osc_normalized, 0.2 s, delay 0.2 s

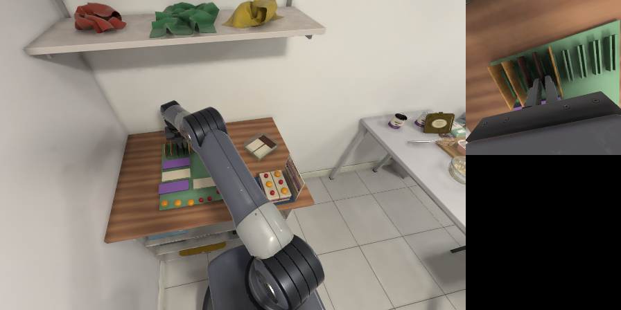R 704 197 47, 11 -1 -99, -9 -100 0, 11. Base. Head -16 50. Camera 16 134 741, 62 -17 -77, -27 -96 0

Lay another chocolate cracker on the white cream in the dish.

[-0.001, 0.000, 0.040, 0.000, 0.000, 0.000, 0.89, 0.000, 0.000, 0.000, 0.000, 0.000]
